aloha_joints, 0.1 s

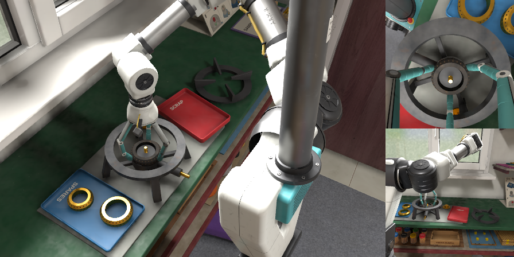R joints -52 144 48 114 -76 60 -117, 456 -116 75, 0 0 -100, 100 3 0, 83, tips 0 -46 199, 42 25 199, -42 25 200. Torso joints 244. Base. Camera -58 434 966, 37 -58 -73, -83 -56 2
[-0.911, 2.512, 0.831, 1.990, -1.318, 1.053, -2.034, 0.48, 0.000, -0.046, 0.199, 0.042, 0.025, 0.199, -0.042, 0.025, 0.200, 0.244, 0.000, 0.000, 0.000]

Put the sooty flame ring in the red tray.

[-0.857, 2.474, 0.843, 2.000, -1.274, 1.102, -2.074, 0.39, 0.000, -0.021, 0.194, 0.009, 0.005, 0.192, -0.009, 0.005, 0.192, 0.245, 0.000, 0.000, 0.000]
